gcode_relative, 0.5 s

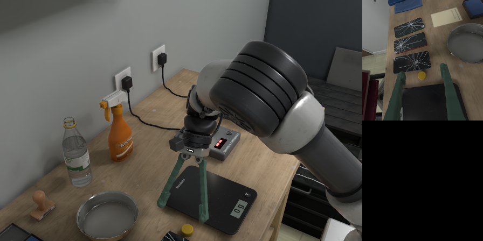R 61 -414 954, 52 9 -85, 5 -100 -8, 96. Camera 559 -127 1623, -70 -41 -58, -51 86 1

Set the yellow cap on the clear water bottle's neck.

G91 G1 X-5.9 Y12.4 Z-9.7 A-4.2 B1.4 C-4.0 S96.0
